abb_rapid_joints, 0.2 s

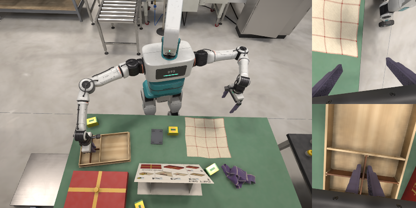R joints 91 74 -118 66 102 -66 -96, 418 -608 825, 0 0 -100, 100 -9 0, 18. L joints 114 94 -109 124 -89 95 -60, 320 420 973, 0 0 -100, -100 0 0, 128. Torso joints 386. Base. Camera 860 -267 2017, -52 13 -84, 21 98 2
T_ROB_R: MoveAbsJ [91.1,74.4,-117.8,66.0,101.8,-65.7,-95.9], vmax, fine, tool0;
T_ROB_R: g_MoveTo 17.9;
T_ROB_L: MoveAbsJ [113.8,93.8,-108.6,123.6,-88.6,95.0,-59.7], vmax, fine, tool0;
T_ROB_L: g_MoveTo 128.0;
Set_torso [385.8];
Set_base [0.0,0.0,0.0];

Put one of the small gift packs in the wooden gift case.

T_ROB_R: MoveAbsJ [91.8,74.9,-117.5,66.5,101.2,-66.5,-95.6], vmax, fine, tool0;
